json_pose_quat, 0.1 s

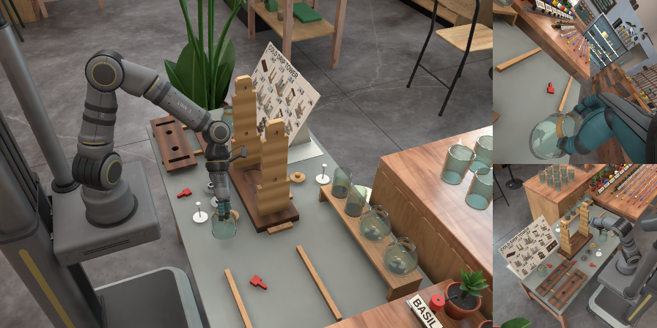R 355 -150 140, -5 -2 -100, -26 -97 3, 38, tips 13 13 105, 18 63 105, 3 64 105. Base. Camera 169 -904 1011, 24 70 -67, 94 -34 -3
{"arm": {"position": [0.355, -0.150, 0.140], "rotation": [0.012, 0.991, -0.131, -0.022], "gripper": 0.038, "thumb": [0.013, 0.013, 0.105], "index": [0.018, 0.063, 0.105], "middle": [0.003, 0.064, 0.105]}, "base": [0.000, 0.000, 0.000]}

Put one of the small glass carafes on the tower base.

{"arm": {"position": [0.367, -0.115, 0.153], "rotation": [0.015, 0.998, -0.035, -0.052], "gripper": 0.023, "thumb": [0.015, 0.036, 0.099], "index": [0.017, 0.049, 0.102], "middle": [0.003, 0.056, 0.103]}}
